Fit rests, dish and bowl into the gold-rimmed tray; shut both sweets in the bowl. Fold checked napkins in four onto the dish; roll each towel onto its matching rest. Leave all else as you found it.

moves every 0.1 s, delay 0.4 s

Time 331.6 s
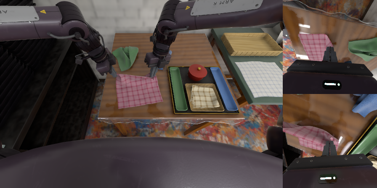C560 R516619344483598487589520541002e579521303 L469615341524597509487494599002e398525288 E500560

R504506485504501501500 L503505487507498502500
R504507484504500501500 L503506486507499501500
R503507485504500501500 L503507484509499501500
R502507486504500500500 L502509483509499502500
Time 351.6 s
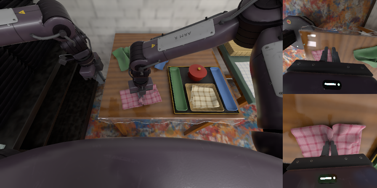C560 R501639324500600500598500521005e563531309 L454614332514599500500500600013e391530283 E500560

hold
R502503499500500500505
hold
hold
R502502499
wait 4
R501492499
R501483499
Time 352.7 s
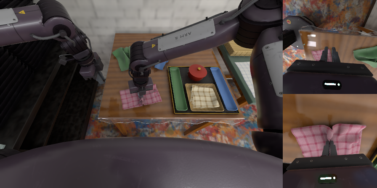C560 R501639324500600500598500521003e563531309 L454614332514599500500500600013e391530283 E500560

R500472499
R501465498
R501462499
R502462499
R504462498500501499500
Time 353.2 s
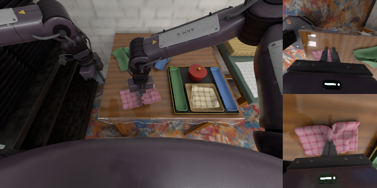C560 R501634324500600500598500521002e564529308 L454614332514599500500500600013e391530283 E500560

R507463498500502499500e507480489
R511464498500503500500e511481488
R517467498499503500500e516484488
R525477497499503500500
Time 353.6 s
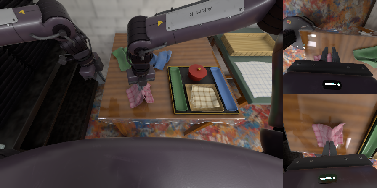C560 R501617324500600501598500521002e567520305 L454614332514599500500500600013e391530283 E500560

R533487497500503500500e526490486
R537493497500504500500e527489483
R538496497500504500500e527493483
R538498497500504500500
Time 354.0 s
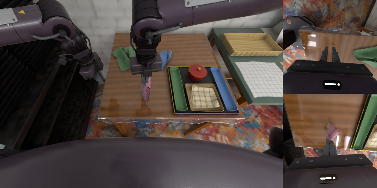C560 R507603324500600500599500517002e573512299 L454614332514599500500500600013e391530283 E500560

R538498497500504500500
R539498497500503499500
R539497497500503499500
R538497497500504500500
